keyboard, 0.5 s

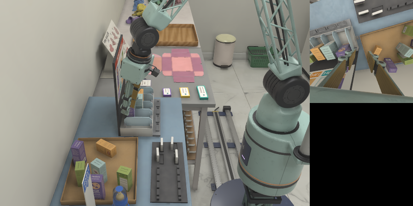R -105 716 1026, -21 97 10, -39 1 -92, 46. Camera 914, 0 56 83, 100 0 0

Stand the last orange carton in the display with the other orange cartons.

> a13 f38 s45 i4 e7 j7
